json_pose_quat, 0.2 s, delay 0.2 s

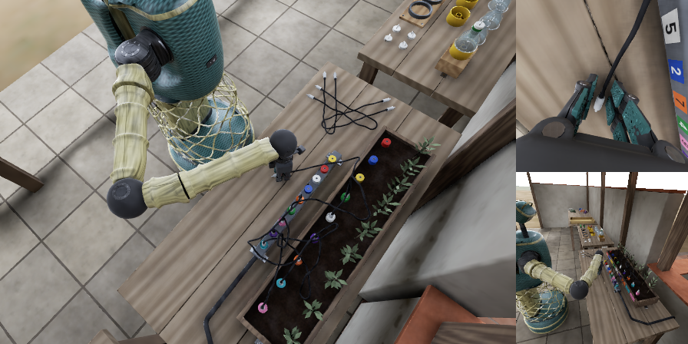R 677 -201 18, 0 0 -100, 71 -70 0, 26. Camera 931 -605 1100, -28 30 -91, 81 59 -5
{"arm": {"position": [0.677, -0.201, 0.018], "rotation": [0.001, -0.922, -0.387, 0.001], "gripper": 0.026}}

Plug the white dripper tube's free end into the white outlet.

{"arm": {"position": [0.677, -0.200, 0.017], "rotation": [0.001, -0.922, -0.387, 0.002], "gripper": 0.003}}
